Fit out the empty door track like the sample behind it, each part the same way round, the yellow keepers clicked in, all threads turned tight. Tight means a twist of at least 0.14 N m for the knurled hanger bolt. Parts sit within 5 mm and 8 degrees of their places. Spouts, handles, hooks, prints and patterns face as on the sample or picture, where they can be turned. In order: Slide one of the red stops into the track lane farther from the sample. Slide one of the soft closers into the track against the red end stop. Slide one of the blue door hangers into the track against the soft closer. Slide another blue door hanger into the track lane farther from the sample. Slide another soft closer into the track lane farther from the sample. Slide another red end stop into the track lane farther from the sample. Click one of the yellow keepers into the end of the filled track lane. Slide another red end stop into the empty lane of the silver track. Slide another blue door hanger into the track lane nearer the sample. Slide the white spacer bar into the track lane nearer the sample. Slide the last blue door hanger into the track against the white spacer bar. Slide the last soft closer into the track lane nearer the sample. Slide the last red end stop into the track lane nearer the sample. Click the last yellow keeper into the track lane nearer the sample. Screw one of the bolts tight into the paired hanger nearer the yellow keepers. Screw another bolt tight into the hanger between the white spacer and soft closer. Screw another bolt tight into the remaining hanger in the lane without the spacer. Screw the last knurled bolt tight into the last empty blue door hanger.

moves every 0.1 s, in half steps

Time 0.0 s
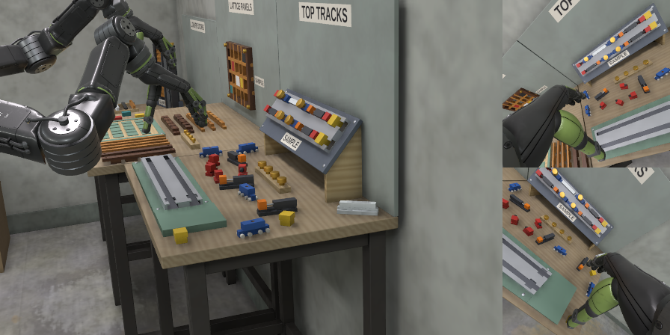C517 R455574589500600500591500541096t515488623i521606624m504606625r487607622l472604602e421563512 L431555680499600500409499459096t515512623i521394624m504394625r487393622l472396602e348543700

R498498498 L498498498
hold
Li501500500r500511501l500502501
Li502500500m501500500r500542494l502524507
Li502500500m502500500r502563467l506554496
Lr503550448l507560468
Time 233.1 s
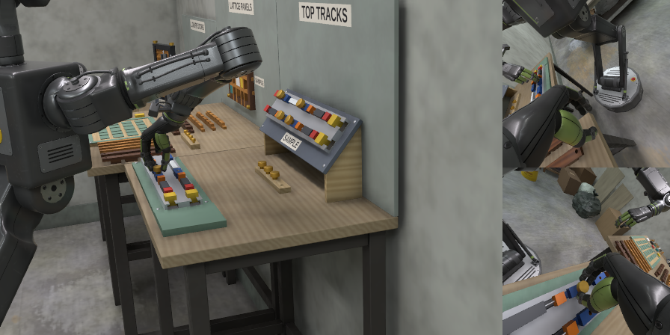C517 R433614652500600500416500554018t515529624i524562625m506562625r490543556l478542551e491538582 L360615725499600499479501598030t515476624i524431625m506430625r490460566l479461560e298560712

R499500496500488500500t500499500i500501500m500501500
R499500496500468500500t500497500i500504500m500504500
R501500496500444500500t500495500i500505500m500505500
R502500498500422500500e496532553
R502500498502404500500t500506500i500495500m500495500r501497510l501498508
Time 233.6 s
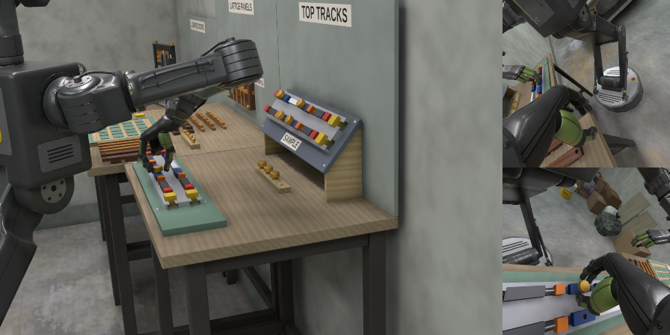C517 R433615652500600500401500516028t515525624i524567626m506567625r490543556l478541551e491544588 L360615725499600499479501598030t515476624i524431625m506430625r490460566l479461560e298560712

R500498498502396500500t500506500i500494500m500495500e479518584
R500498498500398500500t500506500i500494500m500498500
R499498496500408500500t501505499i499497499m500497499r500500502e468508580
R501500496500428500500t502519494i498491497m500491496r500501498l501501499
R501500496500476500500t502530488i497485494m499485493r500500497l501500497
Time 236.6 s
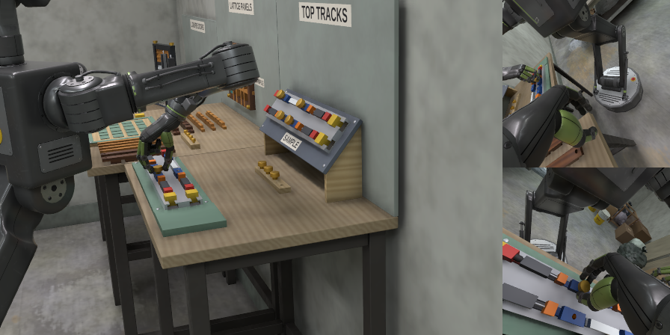C517 R434615652500600500404500473021t516530625i524567625m506565626r490540566l479539559e489547596 L360615725499600499479501598030t515476624i524431625m506430625r490460566l479461560e298560712

R499498496500446500500t501518494i499491497m500492496r500500498l500500498e483504547
R499498496500486500500t502528489i498485496m499486494r500500497
R499498496500526500500t501531486i498485495m499484493r500500497l501500497
R499498496500550500500t501529488i498487496m500486494r500500497l501501497
R498498498500560500500t501523491i499490497m500489495r500500497e513490455
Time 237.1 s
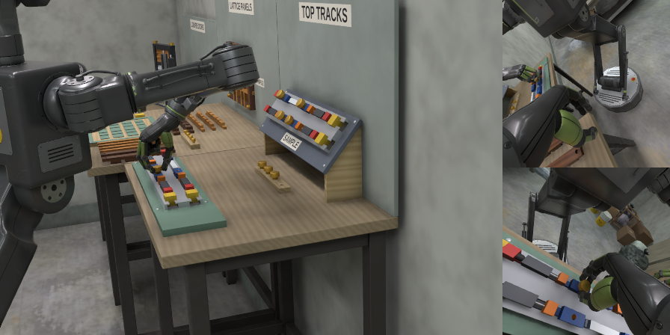C517 R433615652500600500401500483016t512533624i524562625m506565625r490540562l479540555e489547597 L361615725499600499479501598030t515476624i524431625m506430625r490460566l479461560e298560711

R498498500500562500500t504526489i498489496m500486494r500500497l500500498
R498498502502562500500t507530487i498489496m499484493r500500497l500500498
R500498502502564500500t510532485i497488495m499481491l500500498e505480457
R501496504502562500500i497489496r500501497l500501498
R501496504500556500500t514532485
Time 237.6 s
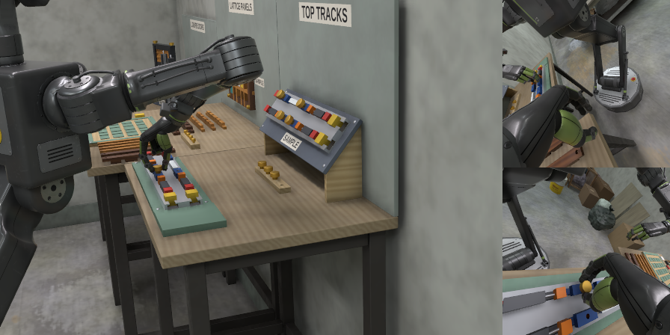C517 R433615652500600499408500539013t504534623i524558623m508566625r490541558l479540552e491542585 L360615725499600499479501598030t515476624i524431625m506430625r490460566l479461560e298560711

R503496506502546500500t517532486i498492497l500501499
R503496508502528500500t520531486r500501499l500501499
Rt522528488i498495498
Rt523526490i498497499m497485494r499501499
Rt524524490i498498499m497486494r499501499
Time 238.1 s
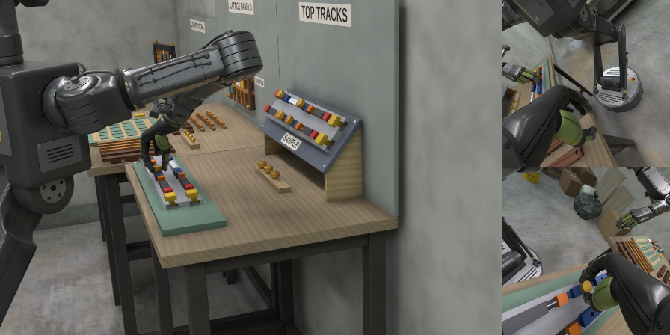C517 R433615652499600499416499554012t503535622i524558623m507566625r490542556l478542551e491540582 L360615725499600499479501598030t515476624i524431625m506430625r490460566l479461560e298560712

Rt517518495i499499500m498489496
R502496502502498498500t504506499i499496499m501497499r501500500
R499496496500492498500t493499499i499493498m501506502
R497494492500490498500t492497499i499495498m501509502
R497490492500490500500t495495499i499499498m502509501
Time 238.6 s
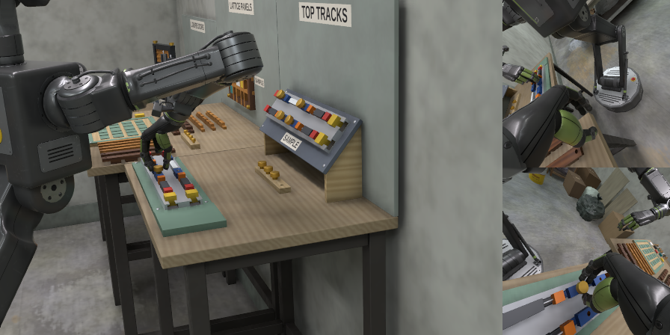C517 R433614652500600500413500549018t503532622i525561624m507568625r491542556l478542551e491540582 L360615725499600499479501598030t515476624i524431625m506430625r490460566l479461560e298560712

R499492494500494500500t504489501i499507500m501506500r499500503l500499504
Rt510490502i499510501m500502500r499499504l500499503
Rt510495501i499506501r500498507l501498506
Rt507500501i500502501m499499500r500499505l501499504
R500496498r500499505l500500503
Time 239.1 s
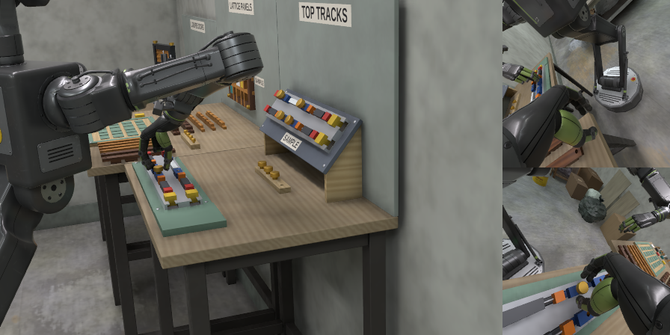C517 R433614652500600500412500548033t514523624i524570625m507571625r490540563l479539557e491540582 L360615725499600499479501598030t515476624i524431625m506430625r490460566l479461560e298560712

R504486497502502500500r500500502l500500502e499490492
R514476498504504499500t501500500i500501500r500500502e499488482
R540474496506508499500e504500459
R568478493508512499500l500500501e507512440
R588490492510514498500e506520434
